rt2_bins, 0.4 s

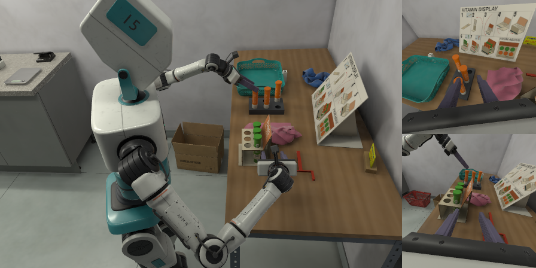R 538 -79 123, 30 85 -42, 95 -33 2, 60. L 618 338 183, 76 1 -65, 2 -100 1, 48. Base. Camera 120 -895 966, 14 77 -63, 97 -23 -8

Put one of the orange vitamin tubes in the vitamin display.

0 128 128 128 128 128 128 135 136 156 128 128 127 163 159 128 128 128
